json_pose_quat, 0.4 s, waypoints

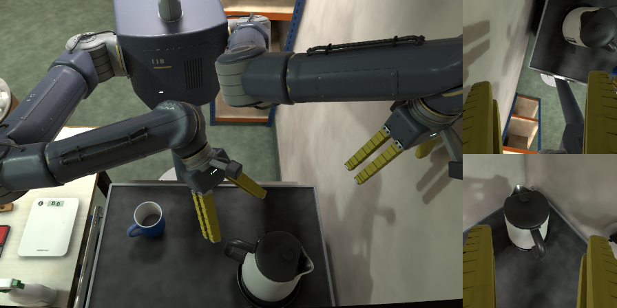R 591 51 318, 62 38 -69, 53 -85 0, 110. L 599 322 471, 0 0 -100, 18 -98 0, 110. Camera 821 -53 989, -49 16 -86, 24 97 5
{"right": {"position": [0.591, 0.051, 0.318], "rotation": [0.108, -0.883, -0.253, -0.380], "gripper": 0.110}, "left": {"position": [0.599, 0.322, 0.471], "rotation": [0.000, -0.996, -0.091, 0.000], "gripper": 0.110}}

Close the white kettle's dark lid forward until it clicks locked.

{"done": true}
